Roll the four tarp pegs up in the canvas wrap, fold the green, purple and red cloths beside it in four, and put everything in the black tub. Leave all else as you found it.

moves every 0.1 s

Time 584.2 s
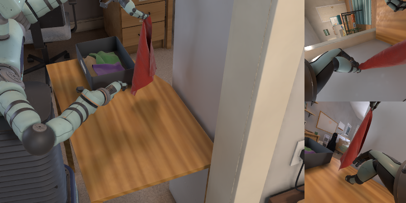C539 R469733554510577563576453545039t513514604i518566605m503566605e421695449 L497666586578558525470499595000t511464605i518462604m505459606e420662656

R507492502509507504500t499500500i500500501 L497496500500492500500e499490492
R507492502509507504500t500499500 L497495499500491500500
R507492503510508504500t500499500i500499500 L497495499500491500500
R508493503510508504500m500499500 L498495500500491500500
R508493503510507504500e502517504 L498495500500491500500
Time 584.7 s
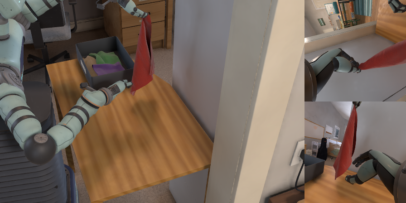C539 R473729556513566574584453527039t513514604i518565606m503565605e420704449 L496665586573558536456499590000t511464605i518462604m505459606e419656652

R508492503509507504500t500501500m500499500 L498494500500491500500
R507492503509508504500i500499500m500499500 L497494500500490500500
R506492503510508504500t500504500i500497500m500499500 L497494500500490499500
R507493503510507504500t500502500i500499500m500499500 L497494500500491499500
R507493503509507504500t500504500i500497500m500498500 L498495500500491500500
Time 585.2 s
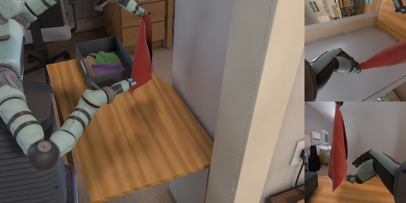C539 R479725557519553582590457507035t513516604i518562605m503564605e421714452 L496663586566557548441500581000t511464605i518462604m505459606e419652645

R507493504509507504500t500499500i501500500m500499500 L498495500500491500500
R507492504510508504500t500499500i500501500m500499500 L498495500500491500500
R507492503510508504500t500499500i500500499 L497496500500491500500
R507492503509507504500t500501500i499500500m500499500 L498497500500493500500
R507493503509507504500i500499500m500499500 L498496500500496499500
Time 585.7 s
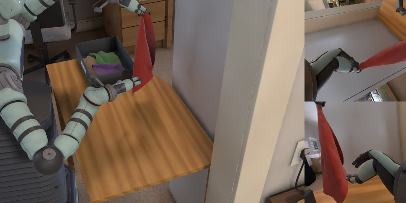C539 R484721559528539588593467485033t513516604i518562605m503562605e422724457 L495661586556558559428499569000t511464605i518462604m505459606e419649639

R507493504510508504500t500504500i500498500m500499500 L497496500500497499500
R507492504510508504500t500501500i500499500m500499500 L497497501500497500500
R507492504509507504500t500504500i500498500m500498500e505516515 L498497501500496500500
R506493503509507503500t500499500i500500501m500499500e504514514 L498497500500496500500
R503495502506505502500t500499500e502509510 L498497500500497500500
